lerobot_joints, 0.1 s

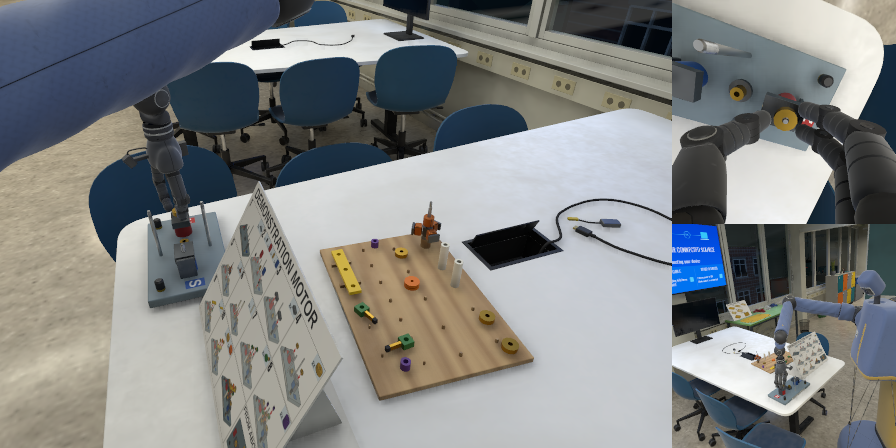R joints 104 13 -112 103 -69 8 114, 702 69 99, 1 0 -100, 42 91 0, 31, tips 0 -27 177, 15 26 178, -15 26 178. Torso joints 620. Base. Camera 123 -710 650, 71 42 -56, 51 -86 -1
{"j1.pos": 103.8, "j2.pos": 12.9, "j3.pos": -111.8, "j4.pos": 102.8, "j5.pos": -68.9, "j6.pos": 8.4, "j7.pos": 114.1, "grip.pos": 20, "thumb_x.pos": 0.0, "thumb_y.pos": -27.1, "thumb_z.pos": 176.6, "index_x.pos": 15.2, "index_y.pos": 26.2, "index_z.pos": 177.9, "middle_x.pos": -15.2, "middle_y.pos": 25.7, "middle_z.pos": 178.2, "t1.pos": 620.1, "forward.pos": 0.0, "left.pos": 0.0, "turn_left.pos": 0.0}

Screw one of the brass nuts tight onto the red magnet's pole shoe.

{"j1.pos": 105.6, "j2.pos": 12.4, "j3.pos": -114.3, "j4.pos": 102.9, "j5.pos": -66.2, "j6.pos": 9.9, "j7.pos": 91.5, "grip.pos": 20, "thumb_x.pos": 0.0, "thumb_y.pos": -26.4, "thumb_z.pos": 176.6, "index_x.pos": 15.2, "index_y.pos": 26.7, "index_z.pos": 177.8, "middle_x.pos": -15.2, "middle_y.pos": 25.4, "middle_z.pos": 178.1, "t1.pos": 619.8, "forward.pos": 0.1, "left.pos": -0.1, "turn_left.pos": 0.0}
